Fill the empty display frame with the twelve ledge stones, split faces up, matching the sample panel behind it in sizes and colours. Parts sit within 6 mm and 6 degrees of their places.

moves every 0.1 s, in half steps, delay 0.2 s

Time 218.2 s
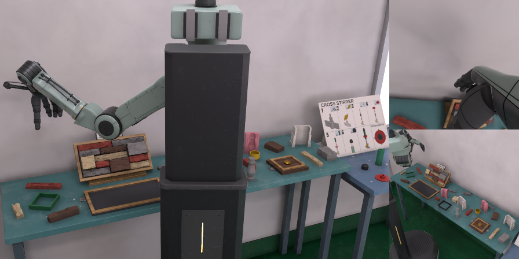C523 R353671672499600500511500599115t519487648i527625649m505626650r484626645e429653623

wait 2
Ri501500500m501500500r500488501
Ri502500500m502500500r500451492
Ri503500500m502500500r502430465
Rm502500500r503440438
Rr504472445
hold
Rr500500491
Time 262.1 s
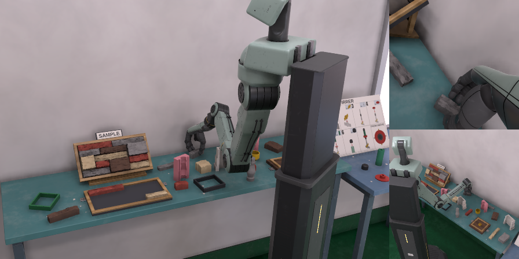C523 R506741755500600500424500565035t519528649i530582650m508583650r486549579e546704657

Rt500504500i500499499m500495500
Rt500504500m500495500
Rt500501500i500497500m500499500
Rt501509498i499492499m500496498r500500499
Rt501518495i499488497m500492496r500500496
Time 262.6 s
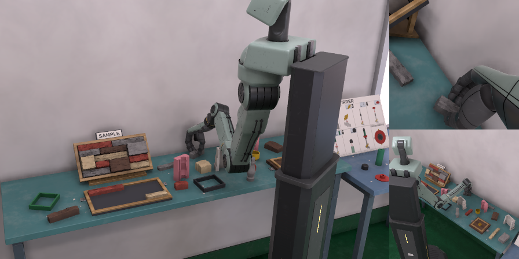C523 R506741755500600500424500565025t520533649i531578650m508577650r486549579e546705656

Rt502523492i499488496m500490495
Rt502523493r500500496
R500486500503500501500t503523493i498488497m499489496r500500497
R499464498505500502500r500500497
R497442493508502503500r500501497
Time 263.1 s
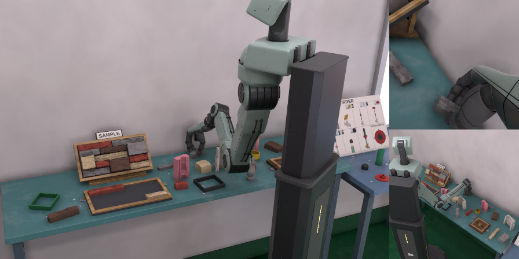C523 R506741755500600500424500565022t519534648i531575650m509576649r486549575e546705656

R489424485511502504500
R476416472514502507500m500490496r500501497
R461420454516504510500
R451432441518508514500r500501497
R442442432518508514500
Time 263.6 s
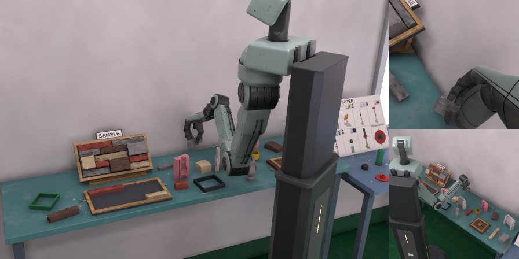C523 R502722750495599511426489566022t519534648i531575650m508576650r486550570e546706653

R437454428515508513500
R436462429512508512500m499490496r500501499
R433470428508508512500
R429478425503508512500
R429488425499508512500
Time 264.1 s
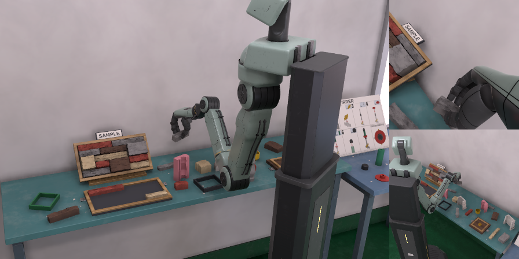C523 R485708732485595526434470569022t519534648i531575650m508576649r486551568e543713637

R429494425496508511500
R429498425494508507500
R429498425493508508500
R428498426491506509500
R428500426491506509500
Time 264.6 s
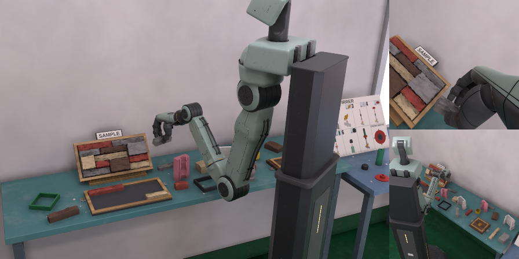C523 R464705711479594526443466575022t519534648i531575650m508576649r486551567e540716625

R428500426493508508500
R429500423492508506500
R429500425492508506500
R428504426492508506500i498487495
R428510426490506502500
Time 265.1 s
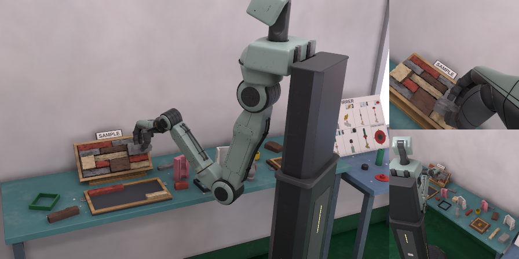C523 R444705689474594521452468582022t519534648i531575650m508576649r486551567e535716619

R429516427492508497500
R429524427492508493500
R429532429493508490500
R433542432494510487500
R434548434494510483500
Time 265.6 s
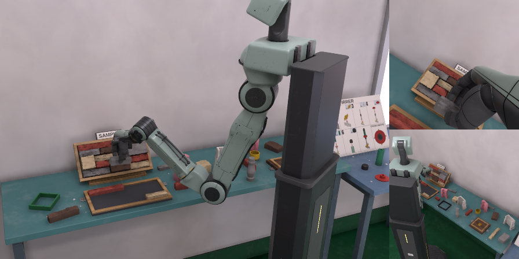C523 R424710668477596516459475588022t519534648i531574650m508576649r486551567e523713616

R440554442494508483500
R450560450495506485500
R466560465498504490500
R483550482498502496500
R495532494497500499500
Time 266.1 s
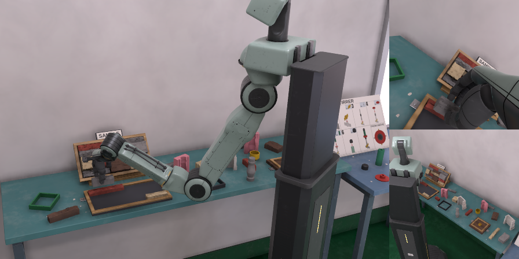C523 R408726652493599513463485592022t519534648i531574650m508576649r486551567e508707611

hold
hold
R500498500
hold
R499502503495500498500
R497504508489498494500
